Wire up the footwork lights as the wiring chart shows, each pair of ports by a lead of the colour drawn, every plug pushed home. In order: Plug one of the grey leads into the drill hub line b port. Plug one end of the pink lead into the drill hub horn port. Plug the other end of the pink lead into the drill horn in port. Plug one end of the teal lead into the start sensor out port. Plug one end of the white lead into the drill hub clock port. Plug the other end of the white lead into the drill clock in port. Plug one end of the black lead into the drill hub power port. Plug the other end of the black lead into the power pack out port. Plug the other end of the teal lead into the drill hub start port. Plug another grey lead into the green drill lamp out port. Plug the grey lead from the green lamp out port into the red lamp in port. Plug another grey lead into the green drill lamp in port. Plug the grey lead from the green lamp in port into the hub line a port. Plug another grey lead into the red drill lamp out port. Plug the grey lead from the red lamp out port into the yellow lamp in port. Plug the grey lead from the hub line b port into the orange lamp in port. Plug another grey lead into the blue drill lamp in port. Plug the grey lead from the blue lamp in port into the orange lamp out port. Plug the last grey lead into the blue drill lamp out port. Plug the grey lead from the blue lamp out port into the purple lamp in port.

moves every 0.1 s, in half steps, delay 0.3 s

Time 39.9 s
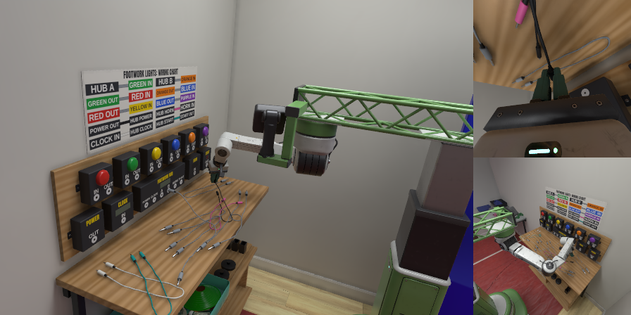C519 R485663625483590539409500459011e578609603

R510394429507484503500e513448506
R512394426507484503500e505446504
R512392426507484503500
R510392425507484503500
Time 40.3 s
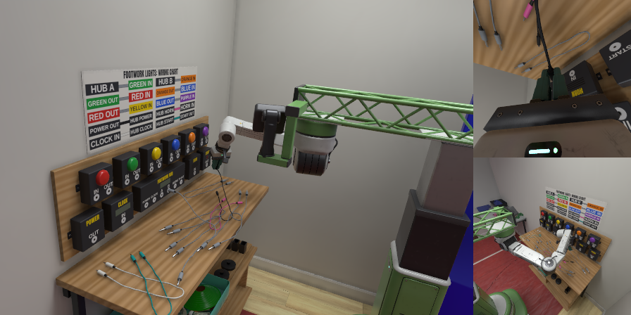C519 R486640616478589540412499453011e581598605

R510392425506484505500
R510394425506482505500e499410493
R510392425506484505500e501402489
R509390427508484506500
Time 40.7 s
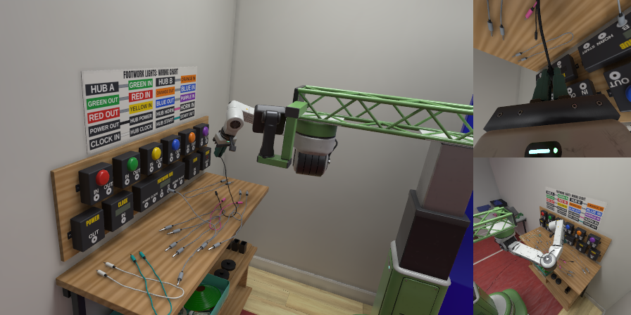C519 R489618601471586543418500443011e581585605

R505386438509480509500
R501376456514478513500
R499368475517476519500
R494366488520476523500e523468489
